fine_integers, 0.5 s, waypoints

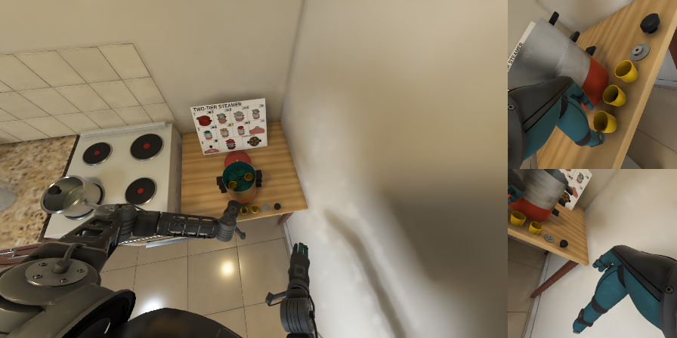R 267 -132 978, 16 -15 -98, 97 20 13, 96, tips 15 -12 123, 21 106 124, 4 106 125, -13 107 122. L 354 211 852, -2 26 -97, -100 -9 0, 31, tips 15 -15 124, 15 -78 126, 6 -44 74, -10 -40 66. Base. Head 25 63. Camera 217 27 1740, 41 19 -89, 43 -90 0
26694,-13170,97758,18536,22566,-173,9600,1496,-1205,12306,2112,10567,12423,396,10635,12531,-1254,10672,12162,35390,21089,85172,-21780,19869,2880,3086,1474,-1500,12446,1512,-7788,12553,644,-4384,7419,-1045,-3981,6573,0,0,0,4415,11004

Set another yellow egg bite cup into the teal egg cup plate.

26705,-13163,97742,18535,22566,-173,9600,1492,-1200,12307,2113,10562,12425,393,10631,12533,-1256,10666,12164,35302,21040,83171,-21788,19867,2878,3099,1472,-1455,12448,1514,-7776,12553,645,-4389,7401,-1047,-3993,6517,-1,0,-2,4410,11004
